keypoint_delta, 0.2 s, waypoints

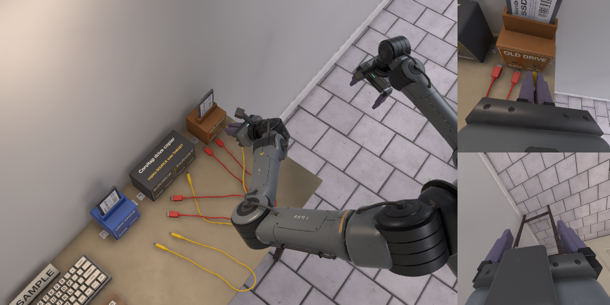R 458 1181 864, -11 99 1, 59 7 -80, 94. L 27 1242 760, -58 67 46, 62 0 79, 9. Base. Camera 2144, 1 88 48, 100 -2 0

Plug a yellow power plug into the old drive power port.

R500501500 L498500501494500495506500509 B500500500
